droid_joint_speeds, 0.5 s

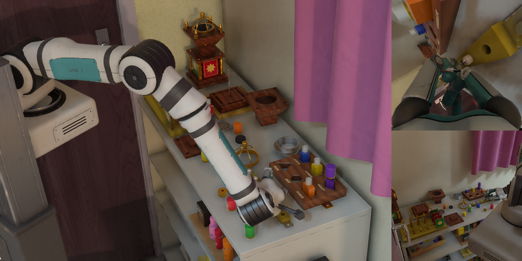R joints 73 75 73 -119 -70 -75, 417 -464 33, 73 44 -53, -63 73 -26, 13, tips 0 -11 145, -21 7 87, -10 -14 112, -8 13 147, -39 -13 146. Torso joints 766. Base. Camera -594 -1286 1115, 57 61 -55, 69 -72 -8

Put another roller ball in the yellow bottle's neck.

[-0.09, -0.27, 0.35, 0.45, 0.28, 0.01, 1.00, 0.000, 0.000, 0.000, 0.000, 0.000, 0.000, 0.000, 0.000, 0.000, 0.000, 0.000, 0.000, 0.000, 0.000, 0.000, 0.000, 0.000, 0.000, 0.000]
